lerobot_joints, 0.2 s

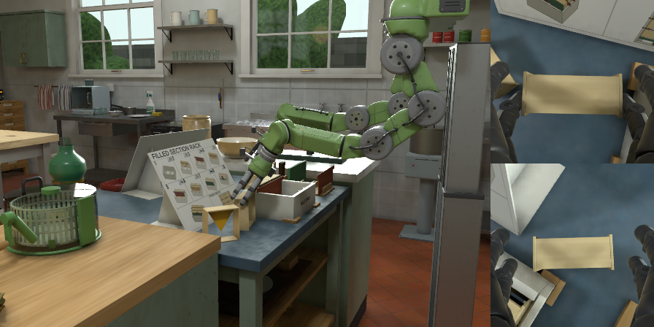R joints 10 -5 65 38 44 -82 76, 658 -222 146, 51 23 -83, 42 -91 0, 126, tips 18 -71 147, 18 71 147, -18 71 147, -18 -71 147. L joints -7 -27 66 61 16 -81 126, 574 162 117, 53 4 -85, 8 -100 0, 125, tips 18 71 147, 18 -71 146, -18 -59 149, -18 60 149. Torso joints 828. Base. Camera 81 1676 520, 30 -94 -18, -95 -31 0
{"right_j1.pos": 10.4, "right_j2.pos": -5.0, "right_j3.pos": 64.6, "right_j4.pos": 37.7, "right_j5.pos": 43.7, "right_j6.pos": -82.4, "right_j7.pos": 76.3, "right_grip.pos": 100, "right_thumb_x.pos": 18.4, "right_thumb_y.pos": -70.9, "right_thumb_z.pos": 147.0, "right_index_x.pos": 18.4, "right_index_y.pos": 70.8, "right_index_z.pos": 146.5, "right_middle_x.pos": -18.4, "right_middle_y.pos": 70.8, "right_middle_z.pos": 146.5, "right_ring_x.pos": -18.4, "right_ring_y.pos": -71.3, "right_ring_z.pos": 146.6, "left_j1.pos": -7.3, "left_j2.pos": -27.4, "left_j3.pos": 66.2, "left_j4.pos": 60.9, "left_j5.pos": 16.4, "left_j6.pos": -81.0, "left_j7.pos": 125.6, "left_grip.pos": 99, "left_thumb_x.pos": 18.4, "left_thumb_y.pos": 70.6, "left_thumb_z.pos": 146.7, "left_index_x.pos": 18.4, "left_index_y.pos": -70.8, "left_index_z.pos": 146.4, "left_middle_x.pos": -18.4, "left_middle_y.pos": -58.7, "left_middle_z.pos": 149.4, "left_ring_x.pos": -18.4, "left_ring_y.pos": 60.0, "left_ring_z.pos": 149.0, "t1.pos": 828.1, "forward.pos": 0.0, "left.pos": 0.0, "turn_left.pos": 0.0}

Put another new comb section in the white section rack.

{"right_j1.pos": 10.4, "right_j2.pos": -5.1, "right_j3.pos": 64.7, "right_j4.pos": 37.8, "right_j5.pos": 43.7, "right_j6.pos": -82.4, "right_j7.pos": 76.3, "right_grip.pos": 100, "right_thumb_x.pos": 18.4, "right_thumb_y.pos": -70.9, "right_thumb_z.pos": 147.0, "right_index_x.pos": 18.4, "right_index_y.pos": 71.1, "right_index_z.pos": 146.4, "right_middle_x.pos": -18.4, "right_middle_y.pos": 71.4, "right_middle_z.pos": 146.2, "right_ring_x.pos": -18.4, "right_ring_y.pos": -71.2, "right_ring_z.pos": 146.7, "left_j1.pos": -7.3, "left_j2.pos": -28.8, "left_j3.pos": 70.6, "left_j4.pos": 62.5, "left_j5.pos": 18.8, "left_j6.pos": -86.7, "left_j7.pos": 127.3, "left_grip.pos": 100, "left_thumb_x.pos": 18.4, "left_thumb_y.pos": 70.7, "left_thumb_z.pos": 146.7, "left_index_x.pos": 18.4, "left_index_y.pos": -70.9, "left_index_z.pos": 146.3, "left_middle_x.pos": -18.4, "left_middle_y.pos": -38.5, "left_middle_z.pos": 151.2, "left_ring_x.pos": -18.4, "left_ring_y.pos": 39.9, "left_ring_z.pos": 150.8, "t1.pos": 828.3, "forward.pos": 0.1, "left.pos": -0.1, "turn_left.pos": 0.0}
